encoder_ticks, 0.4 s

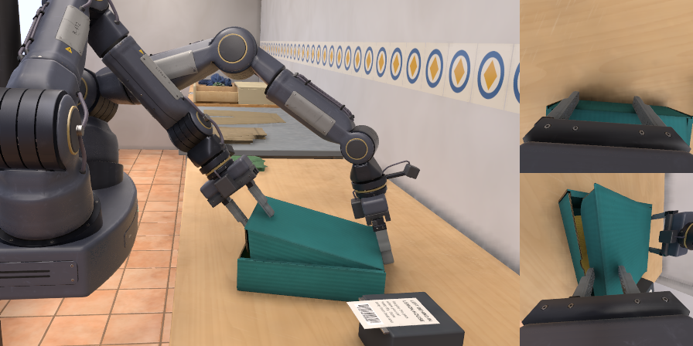R joints -88 77 -47 113 -6 10 -7, 420 39 111, 61 -17 -77, 74 -22 64, 44. L joints -17 77 -5 51 -21 40 12, 682 3 56, 29 -9 -95, -28 -96 0, 100. Torso joints 580. Base. Camera 274 -937 458, 14 96 -25, 99 -14 3
1050,2923,1508,3336,1978,2159,1972,44,1854,2927,1990,2633,1808,2506,2183,100,580,0,0,2048

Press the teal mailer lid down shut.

1074,2916,1525,3330,1976,2156,1965,42,1855,2927,1991,2635,1808,2506,2182,100,580,0,0,2048
